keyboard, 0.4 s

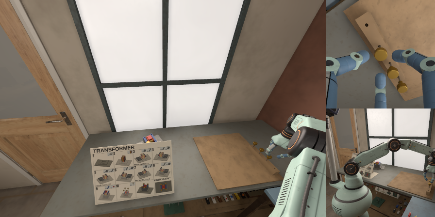R 693 604 429, -1 100 0, -62 0 79, 40, tips 0 -28 147, 25 14 146, -24 14 147. Base. Camera 734, 0 53 85, 100 0 0

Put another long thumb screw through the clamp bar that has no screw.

> d1 f29 w3 x1
